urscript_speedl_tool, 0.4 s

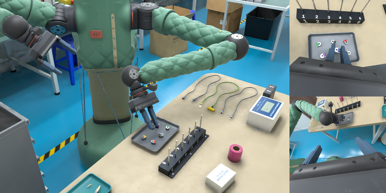R -299 474 969, 79 61 -6, -29 29 -91, 110. L 33 699 867, 40 74 -54, -80 0 -60, 17. Camera 751, 0 55 84, 100 0 0

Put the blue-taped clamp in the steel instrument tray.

speedl(in_tool([0.000, 0.000, 0.000, 0.00, 0.00, 0.00]), a=5) # right
rq_move(0) # right
speedl(in_tool([-0.043, 0.001, 0.045, 0.00, 0.00, 0.00]), a=5) # left
rq_move(233) # left
